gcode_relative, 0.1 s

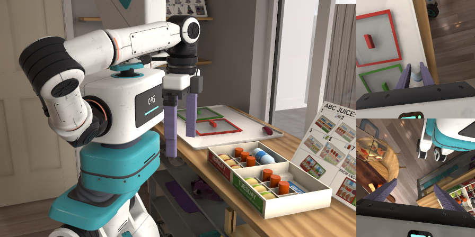R 316 -197 1098, 0 0 -100, 0 100 0, 128. L -77 763 920, 0 0 -100, -81 -59 0, 30. Base. Camera 578 -937 1394, -33 90 -29, 94 34 0

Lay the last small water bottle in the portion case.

T2 G91 G1 X-0.1 Y-0.1 Z3.8 A0.0 B0.0 C0.0 S0.0
